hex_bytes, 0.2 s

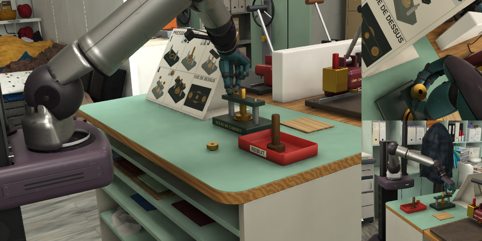R 132 275 1308, -1 100 -2, 46 2 89, 21, tips 13 28 124, 25 65 125, 5 64 125, -10 41 58, -21 40 52. Camera 382, -2 27 96, 100 7 0

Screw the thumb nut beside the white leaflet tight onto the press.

7FE8007FA7FE7FFC48EFB8108028038008008008008008008008008007FC80A7F4
